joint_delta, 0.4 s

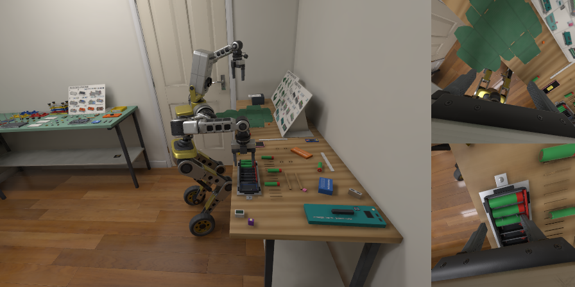R joints 69 134 -67 114 -74 89 -87, 142 -556 42, 1 -1 -100, 93 -36 2, 72. L joints 157 14 -119 70 -28 108 -119, 357 81 328, 0 0 -100, 21 -98 0, 110. Torso joints 231. Base. Camera -164 -1367 612, 18 87 -46, 96 -25 -9

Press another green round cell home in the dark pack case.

R496488545487516549510501 L500499500497500502499500 T499 B500500500
